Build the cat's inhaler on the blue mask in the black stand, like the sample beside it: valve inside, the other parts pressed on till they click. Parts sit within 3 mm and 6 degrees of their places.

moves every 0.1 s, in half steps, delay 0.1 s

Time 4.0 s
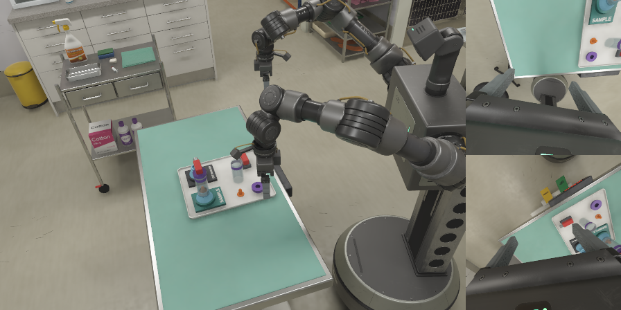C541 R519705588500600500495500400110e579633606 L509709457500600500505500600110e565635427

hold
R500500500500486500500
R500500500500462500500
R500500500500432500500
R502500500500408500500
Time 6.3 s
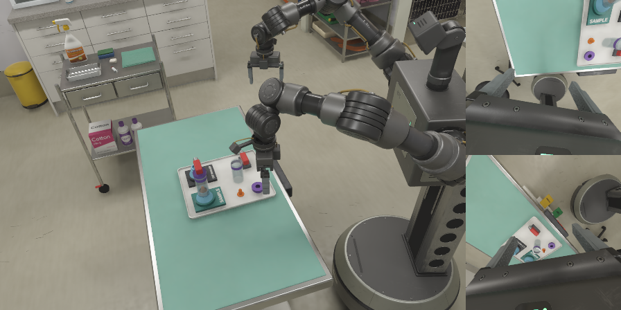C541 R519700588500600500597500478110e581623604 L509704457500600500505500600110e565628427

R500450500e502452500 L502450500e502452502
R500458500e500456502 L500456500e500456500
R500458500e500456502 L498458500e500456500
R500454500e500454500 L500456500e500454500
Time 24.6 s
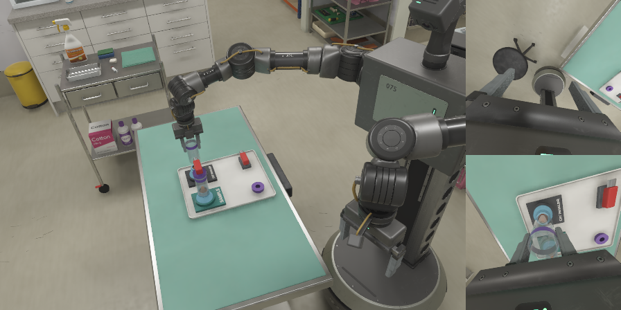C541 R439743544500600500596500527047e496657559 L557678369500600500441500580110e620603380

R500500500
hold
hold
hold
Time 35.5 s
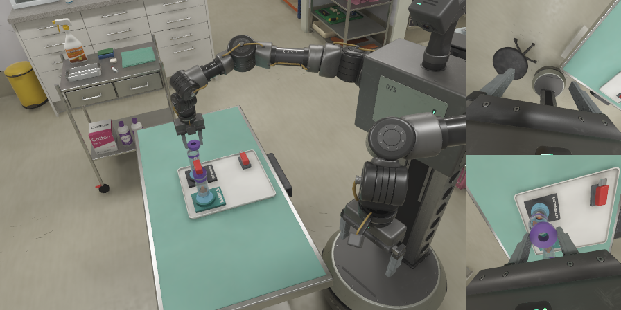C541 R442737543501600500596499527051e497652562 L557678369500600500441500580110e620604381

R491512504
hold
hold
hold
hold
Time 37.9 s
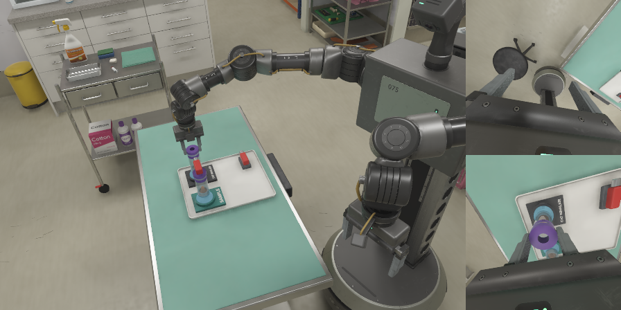C541 R439746544499600500596501526051e496659557 L559678368499600500441500580110e620604381

R500496502
R500488502
R502486500
R504486499
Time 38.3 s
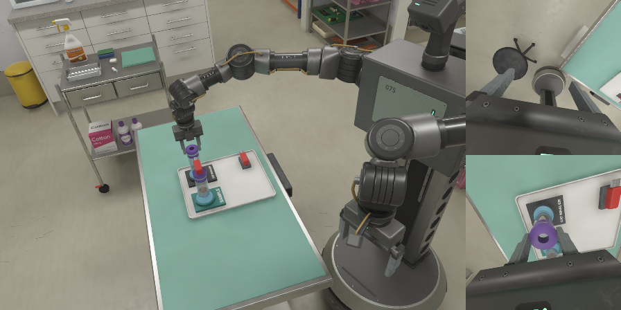C541 R438745544500600500596500527051e496658558 L557678369500600500441500580110e620604381

hold
hold
hold
hold
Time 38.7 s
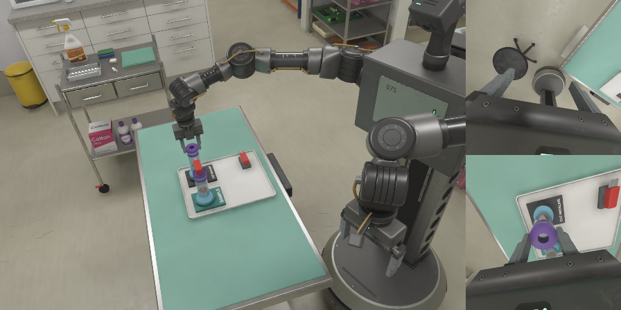C541 R439744544500600500596500527051e496657559 L557678369500600500441500580110e620604381

hold
hold
R504498501
hold
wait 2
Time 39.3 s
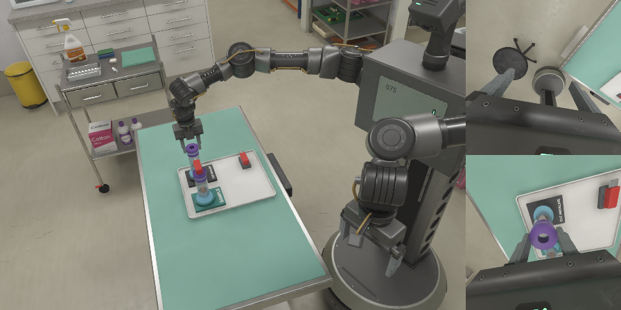C541 R439744544500600500596500527051e496657560 L557678369500600500441500580110e620604381

R502506502
R502512502
R502512500
R502508500500500498517
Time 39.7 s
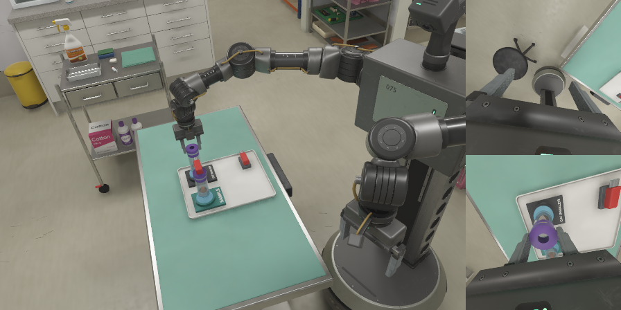C541 R439744544500600500596500527051e496658559 L557678369500600500441500580110e620604381

hold
hold
R502500500502500500500
hold
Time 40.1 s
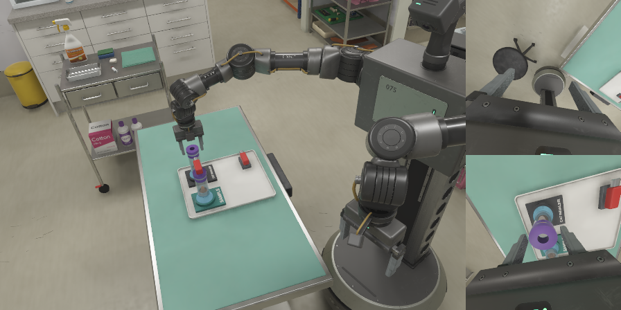C541 R439746544500600499596500527066e496658559 L557678369500600500441500580110e620604381

hold
hold
hold
R500498500
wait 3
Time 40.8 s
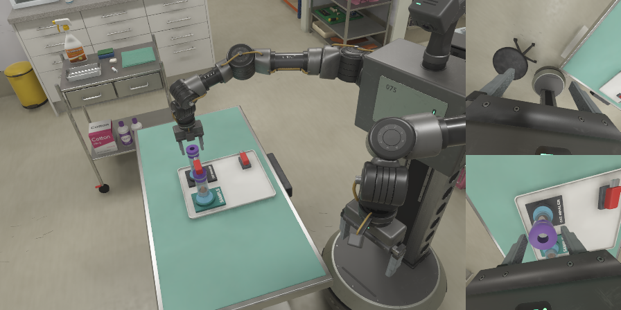C541 R439746544500600500596500527068e496658558 L557678369500600500441500580110e620604381

R500486500
R500468500
R509440502
R526424506e515442548
R558436513
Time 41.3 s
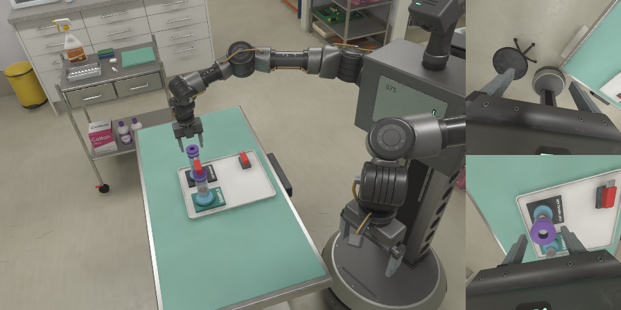C541 R439742544500600500596500527068e497655560 L557678369500600500441500580110e620604381

R589468523
R605510528
R605542528500500498478
R600564525
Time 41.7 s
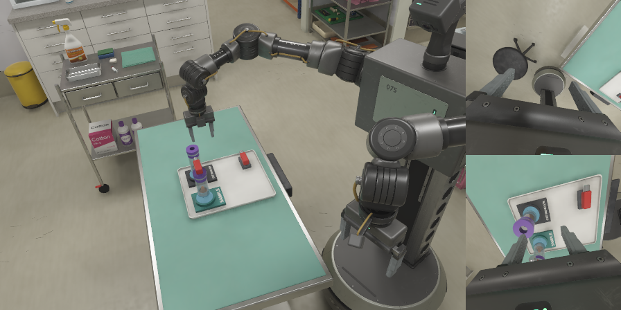C541 R451732547500600501596500527068e503649580 L558678368500600500441500580110e620604381

R597574523
R593580520
R589582521e528532553
R583584520e525530537
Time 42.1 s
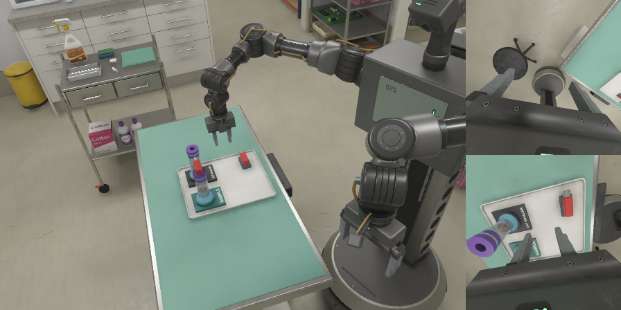C541 R472746553500600501596500527046e510656595 L557678369500600500441500580110e620604381

R574580518e519530531
R561572515e518534525 Le500504502
R545558510498500500500
R528542508
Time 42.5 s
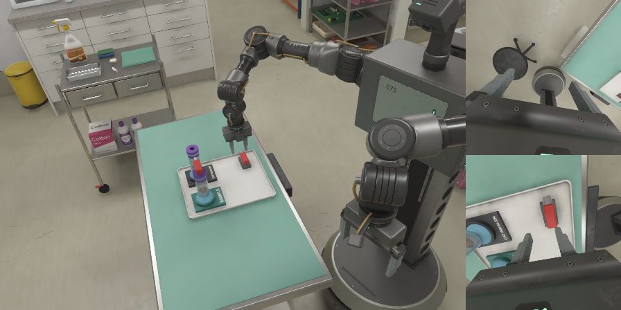C541 R486760556501600501596499527046e514662601 L557678369500600500441500580110e620604381

R517530504
hold
hold
hold
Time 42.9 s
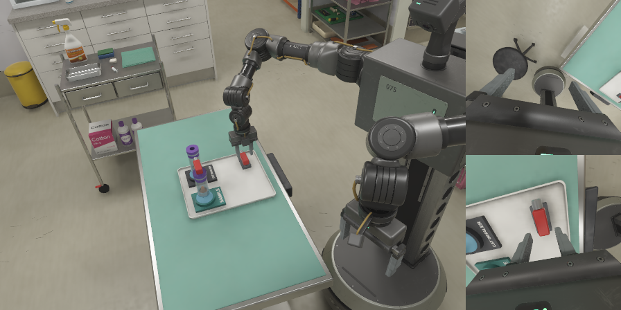C541 R491768557500600500596500526046e515665602 L557678369500600500441500580110e620604381

R500500500
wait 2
R500510500
R500522502
R500538502500498500500
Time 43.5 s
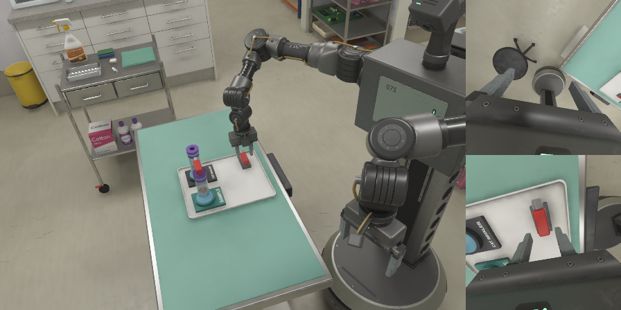C541 R491769557500600500596500526046e515665602 L557678369500600500441500580110e620604381

R500544500
R500538500
R500526500
hold
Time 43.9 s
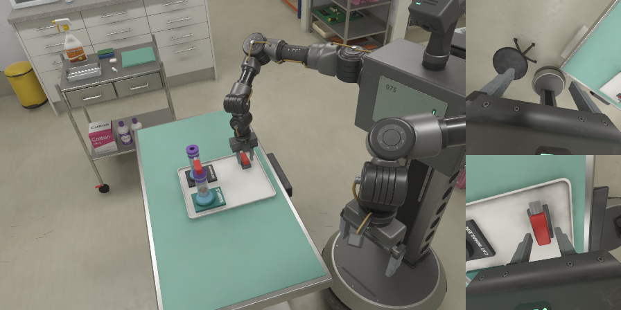C541 R491777557501600500596499527046e513668599 L557678369500600500441500580110e620604381

R500504500
hold
R500500500500500500460
R500500500500500500460
R500500500500500500460
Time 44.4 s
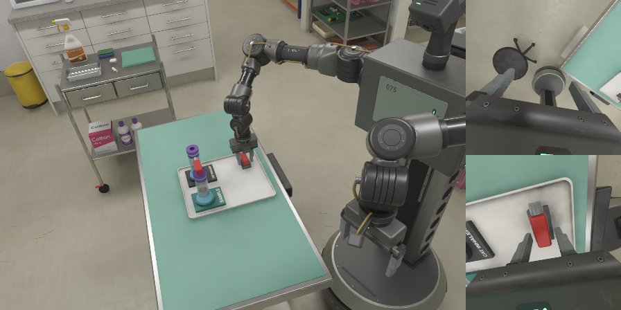C541 R491778557500600500596500527046e513668599 L557678369500600500441500580110e620604381

R500498500500500500471
hold
hold
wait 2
R500488500
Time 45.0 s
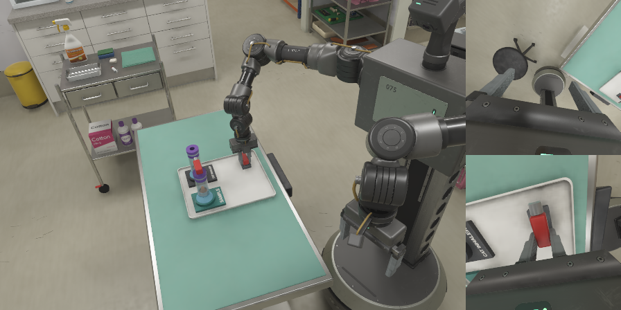C541 R491778557501600500596500527025e513668599 L557678369500600500441500580110e620604381

R500470500
R493442497
R482422494
R461408490
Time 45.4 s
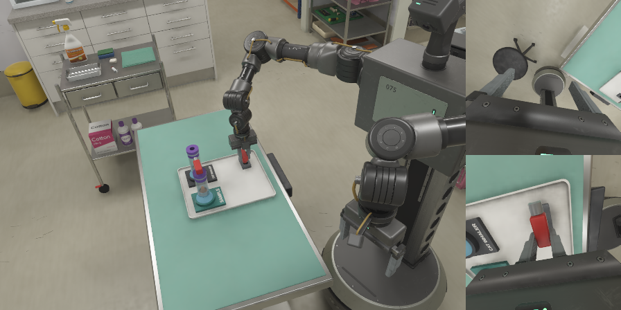C541 R490773557500600500596500527025e514666601 L557678369500600500441500580110e620604381

R441406485502500500500
R426410482
R419418477
R413424477
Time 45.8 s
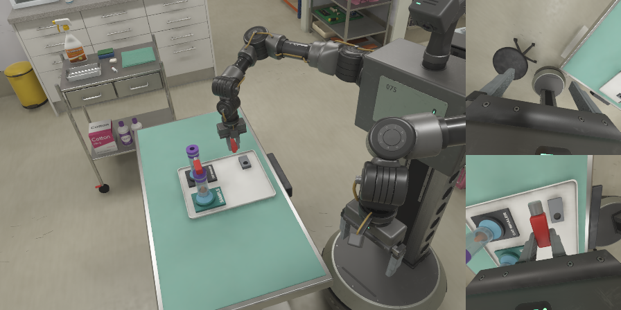C541 R480755555500600500596500527025e513661599 L557678369500600500441500580110e620604381

R408428476e463460437
R404434475e460456425
R402438475e459450411
R402448475e461458402
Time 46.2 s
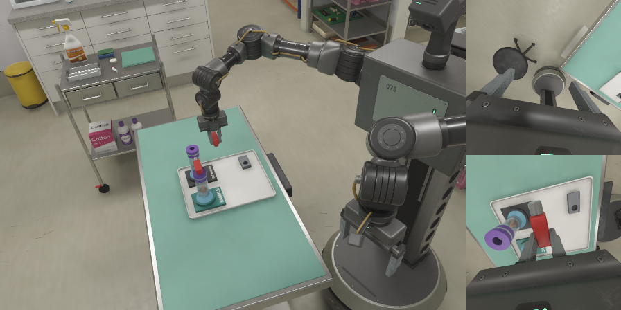C541 R463741550501600500596499527025e506654588 L557678369500600500441500580110e620603381

R404458477500498502500
R417474480
R433490484
R457506491
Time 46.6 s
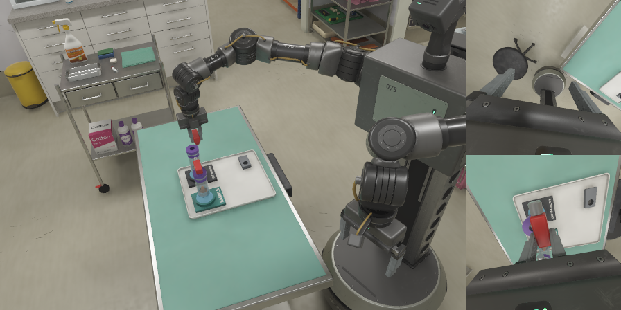C541 R443732545501600500596499528025e499648569 L557678369500600500441500580110e620603381

R477514497
R492512500
hold
hold
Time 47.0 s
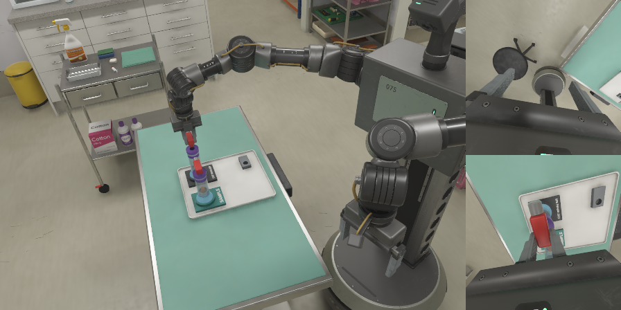C541 R439734544500600500596499528025e497651559 L557678369500600500441500580110e620603381

hold
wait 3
R500510500
R500518500
R502524500
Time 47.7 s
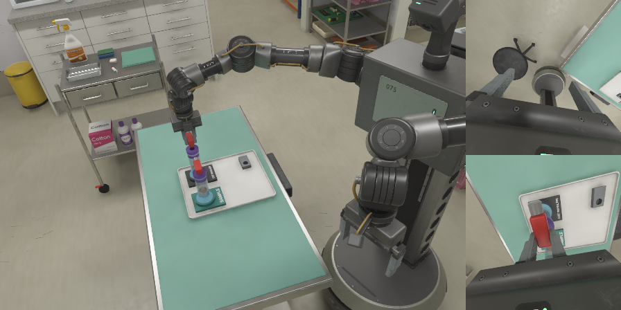C541 R439734544500600500596500528025e497651559 L557678369500600500441500580110e620603381

R500522500
R500524502
R500524502
R500524500
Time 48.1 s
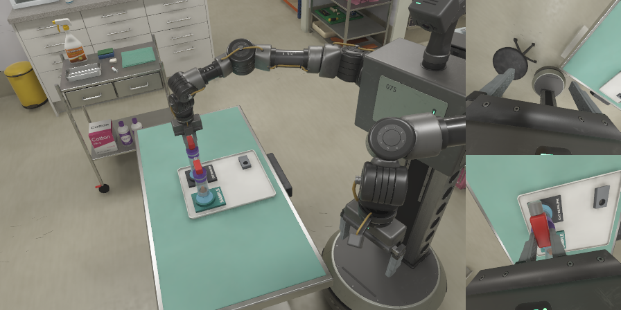C541 R439739544500600500596500528025e497654559 L557678369500600500441500580110e620603381

R500524500
R498530502
R497536503
R497538503
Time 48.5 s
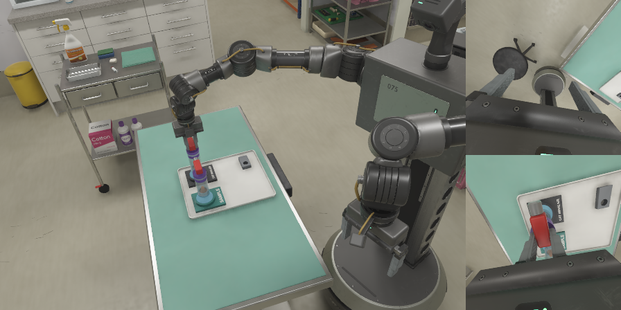C541 R439741544500600500596500528025e496656559 L558678369500600500441500580110e620603381

hold
hold
hold
hold
R498520502
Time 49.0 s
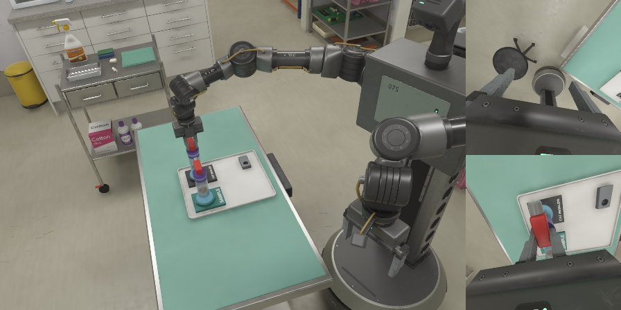C541 R439741544499600500596501528025e496656558 L559678368499600500441500580110e620604381

R498506502
R498496502
R500488502
R502484500
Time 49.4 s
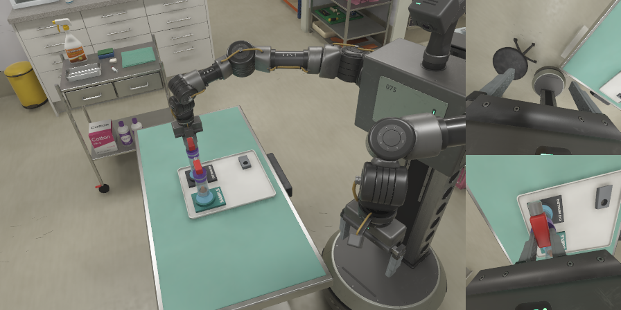C541 R439741544500600500596500528025e496655559 L557678369500600500441500580110e620604381

hold
hold
hold
hold
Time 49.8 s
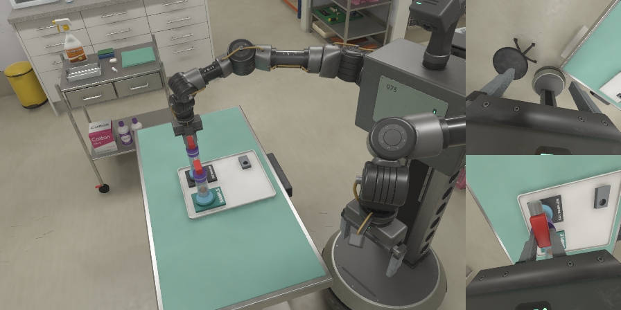C541 R439739544500600500596500528025e497654559 L558678369500600500441500580110e620603381

R500506500
R502512500
R502510500
R502506500500500500519
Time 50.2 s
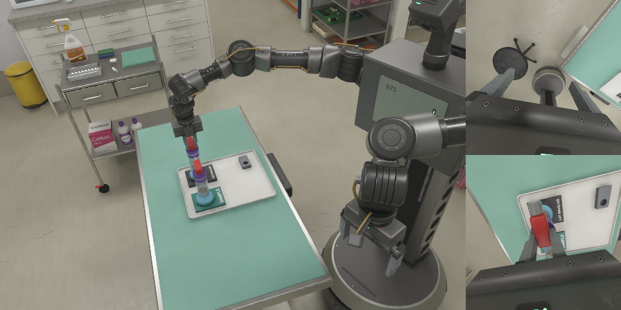C541 R439740544500600500596500528025e496655559 L557678369500600500441500580110e620603381

hold
hold
hold
hold
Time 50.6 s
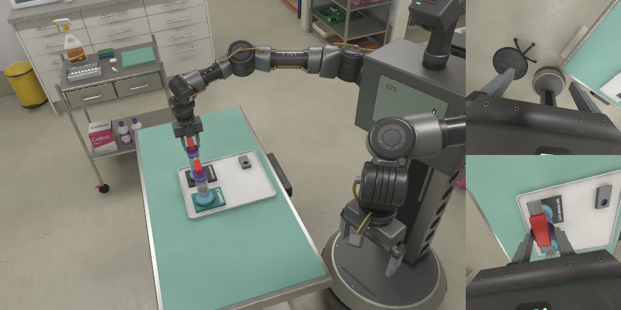C541 R439741544500600500596500528044e496655559 L557678369500600500441500580110e620603381

hold
R500488500
R500472502
R504446499
R514430497
R547438489e520450559
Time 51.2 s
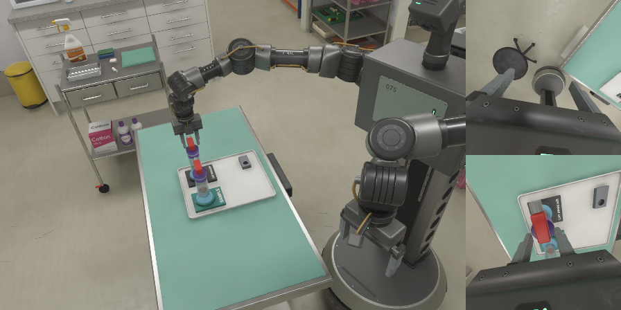C541 R439736544500600500596500528044e497652560 L557678369500600500441500580110e620603381

R580460484e528456586
R598480482e531472589
R598488482e527486574
R584494483e523496558
